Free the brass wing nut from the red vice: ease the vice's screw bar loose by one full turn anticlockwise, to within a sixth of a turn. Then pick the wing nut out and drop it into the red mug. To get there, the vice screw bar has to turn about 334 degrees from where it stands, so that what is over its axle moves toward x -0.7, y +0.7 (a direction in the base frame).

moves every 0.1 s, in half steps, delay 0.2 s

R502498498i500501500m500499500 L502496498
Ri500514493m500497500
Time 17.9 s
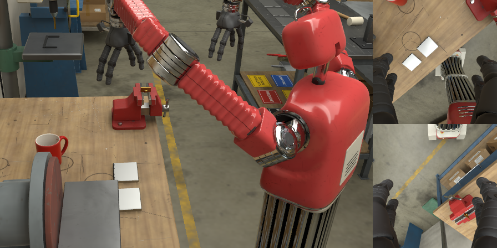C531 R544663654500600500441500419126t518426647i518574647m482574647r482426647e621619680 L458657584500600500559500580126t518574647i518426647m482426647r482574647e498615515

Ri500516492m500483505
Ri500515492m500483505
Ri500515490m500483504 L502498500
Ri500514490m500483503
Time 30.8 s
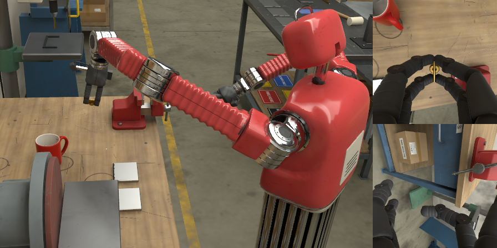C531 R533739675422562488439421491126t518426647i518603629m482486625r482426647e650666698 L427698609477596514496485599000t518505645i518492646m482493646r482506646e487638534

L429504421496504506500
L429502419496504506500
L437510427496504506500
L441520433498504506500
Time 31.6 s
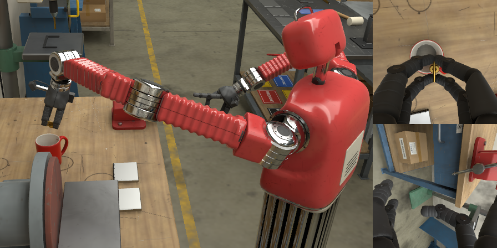C531 R533739675422562488439421490126t518426647i518603629m482486625r482426647e650666698 L400707579471595511503489599000t518505645i518492646m482493646r482506646e481649521

L496524492
hold
hold
hold
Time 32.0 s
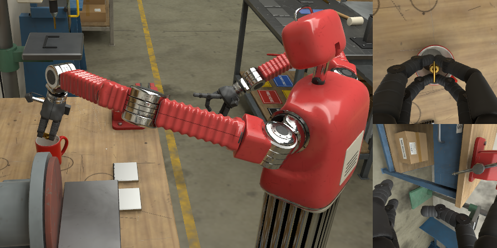C531 R533739675422562488439421491126t518426647i518603629m482486625r482426647e650666698 L398713577471595511503490599000t518505645i518492646m482493646r482506646e480652520

hold
L502496500502500500500t500482490i500529482m500529482r500473484
Lt500494497i500511495m500511495r500490495
Lt500501500i500500501m500500501r500500501
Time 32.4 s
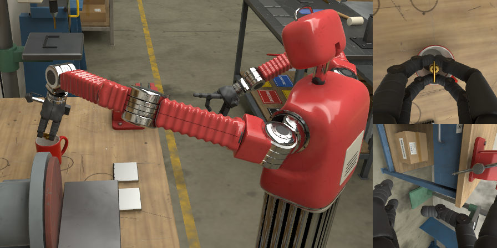C531 R533739675422562488439421490126t518426647i518603629m482486625r482426647e650666698 L398713577471595511503490599000t518505645i518492646m482493646r482506646e480652520

Li500499500m500499500r500501500
hold
Lt500500499i500500499m500500499r500500499
Lt500502499i500498499m500498499r500502499
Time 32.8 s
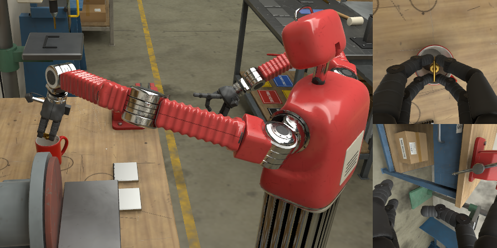C531 R533739675422562488439421491126t518426647i518603629m482486625r482426647e650666698 L398713577471595512503489599002t518508646i518490647m482491647r482509646e480652520

Lt500507500i500493500m500493499r500507500
Lt500512501i500489500m500489499r500511500
Lt500513501i500488500m500488500r500512501
Lt500512501i500489501m500488501r500512501
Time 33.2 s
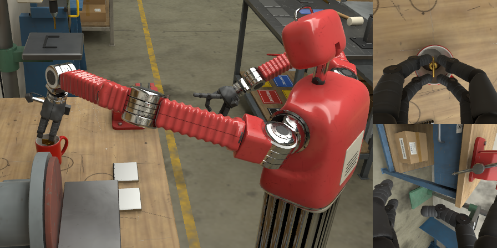C531 R533739675422562488439421491126t518426647i518603629m482486625r482426647e650666698 L398713577471595512503489599011t518512646i518486646m482487646r482513646e480652520

Lt500511500i500489500m500489500r500512500
Lt500510500i500490500m500489500r500511500
hold
hold
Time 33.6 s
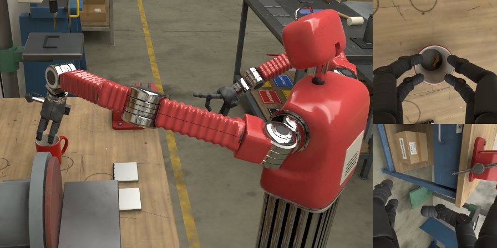C531 R533739675422562488439421491126t518426647i518603629m482486625r482426647e650666698 L398713577471595512503489599040t518528647i518472647m482473646r482527646e480652520

hold
hold
L502494498
hold
L500494498
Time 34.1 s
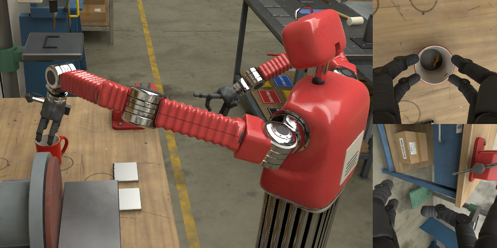C531 R533739675422562488439421491126t518426647i518603629m482486625r482426647e650666698 L398713577471595512503489599050t518533646i518467646m482467646r482532646e480652520

L500490500
L502470500
L504444498
L516418492
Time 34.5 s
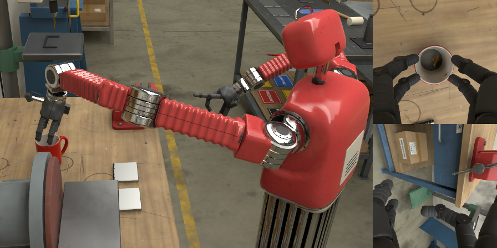C531 R533739675422562488439421491126t518426647i518603629m482486625r482426647e650666698 L398711577471595512503489599050t518533646i518467646m482467646r482532646e481651520

L530404486
L544412480
L550430479
L536462486
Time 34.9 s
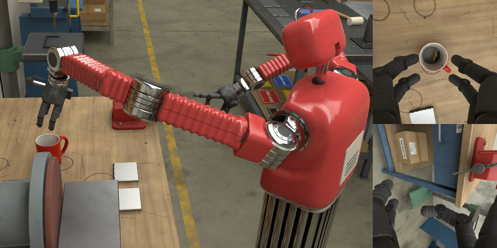C531 R533739675422562488439421491126t518426647i518603629m482486625r482426647e650666698 L402696575470595512503489599050t518533646i518467646m482467646r482532646e482645517

hold
hold
L500498500
hold
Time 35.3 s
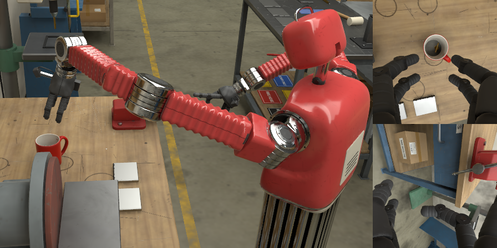C531 R533739675422562488439421490126t518426647i518603629m482486625r482426647e650666698 L408689573470595512503489599050t518533646i518467646m482467646r482532646e484639509

hold
hold
hold
hold
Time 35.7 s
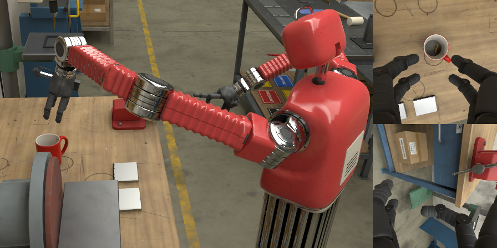C531 R533739675422562488439421490126t518426647i518603629m482486625r482426647e650666698 L408689573471595512503489599050t518533646i518467646m482467646r482532646e484639510

hold
hold
hold
hold
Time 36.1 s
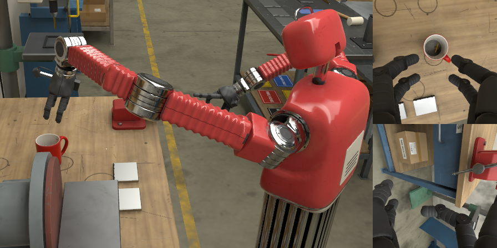C531 R533739675422562488439421491126t518426647i518603629m482486625r482426647e650666698 L408689573471595512503489599050t518533646i518467646m482467646r482532646e484639510

hold
hold
hold
hold
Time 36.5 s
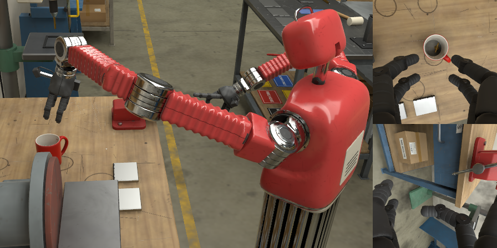C531 R533739675422562488439421491126t518426647i518603629m482486625r482426647e650666698 L408689573471595512503489599050t518533646i518467646m482467646r482532646e484639510

done
